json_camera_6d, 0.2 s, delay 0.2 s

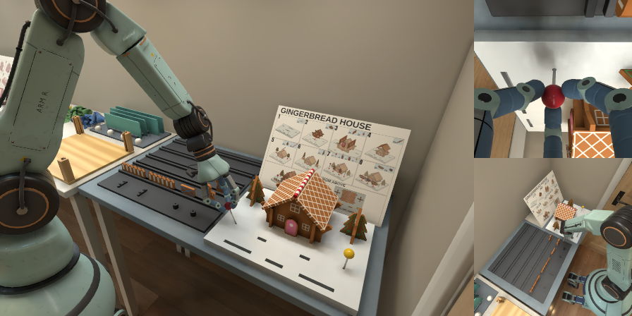R -26 133 772, 38 90 22, 83 -43 35, 19, tips 0 -18 146, 16 9 146, -14 8 146. Base. Camera 573, 1 -87 -49
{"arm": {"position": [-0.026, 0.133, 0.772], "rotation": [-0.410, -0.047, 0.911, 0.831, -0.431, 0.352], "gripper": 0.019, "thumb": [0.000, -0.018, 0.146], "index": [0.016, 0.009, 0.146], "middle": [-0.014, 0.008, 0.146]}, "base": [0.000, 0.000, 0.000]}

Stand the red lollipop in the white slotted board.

{"arm": {"position": [-0.014, 0.142, 0.762], "rotation": [-0.468, -0.281, 0.838, 0.861, -0.360, 0.360], "gripper": 0.004, "thumb": [0.000, -0.015, 0.144], "index": [0.013, 0.007, 0.145], "middle": [-0.011, 0.007, 0.145]}, "base": [0.000, 0.000, 0.000]}
